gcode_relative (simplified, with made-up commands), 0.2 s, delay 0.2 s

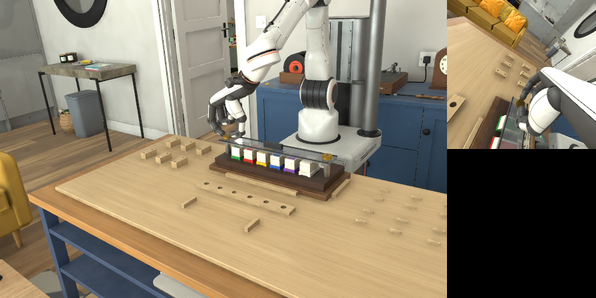R 496 -97 942, 1 0 -100, -13 -99 0, 5, tips 19 46 155, 27 84 156, 9 61 93, -14 58 83, -30 58 75. Base. Camera 1372 619 1358, -71 -60 -37, -62 78 -7

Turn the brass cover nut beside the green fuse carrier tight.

G91 G1 X0.6 Y1.2 Z0.1 A0.2 B0.2 C-9.7 S0.0
M100 (middle) 0.0 0.6 -1.0
M100 (ring) 0.0 1.1 -0.5
